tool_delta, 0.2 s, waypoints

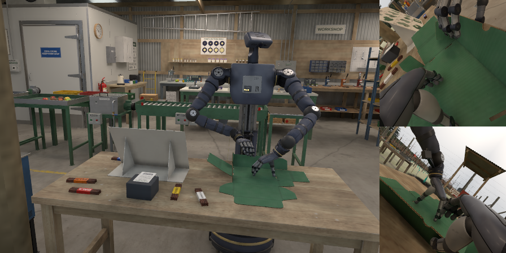R 371 543 1579, 14 78 -61, 17 -62 -76, 54, tips 15 11 124, 21 80 126, 4 80 125, -12 80 122, -28 82 109. L 423 595 1437, -3 100 -1, 98 3 -17, 93, tips 15 7 124, 21 -101 125, 5 -99 126, -13 -101 122, -28 -100 105. Base. Camera 611, 0 23 97, 100 -2 0

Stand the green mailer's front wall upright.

R492517506517495506485t500514499i500494499m500498499r500495500l500495500 L501501512497502500502t500499500i500501500m497493501r500500500l500499499
